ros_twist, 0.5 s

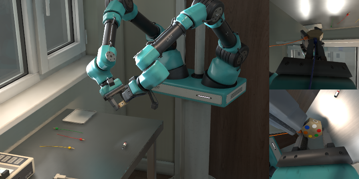R 686 -7 896, -2 64 -77, 87 -37 -33, 45. L 695 32 945, 1 -76 -65, 98 -12 16, 8. Camera 2128 1088 1611, -77 -55 -34, -57 82 -2

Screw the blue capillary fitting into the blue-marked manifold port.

right_twist: {linear: {x: 0.000, y: 0.001, z: 0.001}, angular: {x: 0.00, y: 0.00, z: 0.00}}
right_gripper: {position: 0.035}
left_twist: {linear: {x: -0.017, y: 0.008, z: -0.009}, angular: {x: 0.02, y: -1.17, z: -1.00}}
left_gripper: {position: 0.000}
